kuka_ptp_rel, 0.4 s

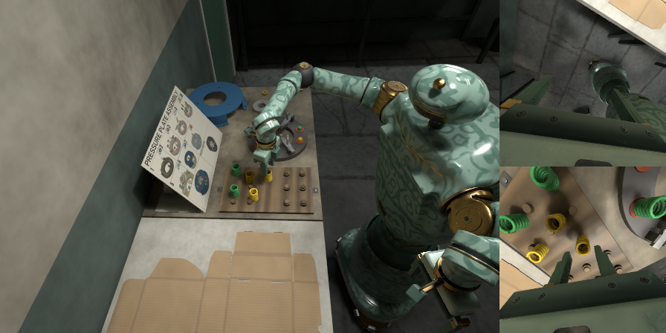R joints 110 38 -96 96 -118 107 61, 538 -182 73, 0 0 -100, -61 -79 0, 43. L joints 43 136 -14 134 164 -96 50, 284 378 221, 0 0 -100, 0 -100 0, 110. Torso joints 238. Base. Camera 633 543 925, -3 -66 -75, -99 14 -8

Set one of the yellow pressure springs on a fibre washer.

R: PTP_REL {A1 -2.09, A2 -0.03, A3 -0.22, A4 0.01, A5 -0.89, A6 -1.86, A7 0.98}
